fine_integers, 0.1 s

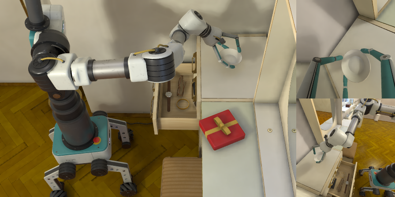R 802 57 367, 67 1 -74, -74 -1 -67, 84, tips 0 -18 199, 56 32 200, -56 31 200. Camera 437 -1070 1566, -3 61 -79, 99 -7 -9
80231,5726,36747,-18077,17763,-6886,8432,0,-1756,19915,5625,3156,19989,-5572,3070,19962

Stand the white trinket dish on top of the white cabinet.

81424,6113,36565,-18163,17545,-6797,6917,0,-1748,19917,3811,2795,20036,-3758,2779,19947
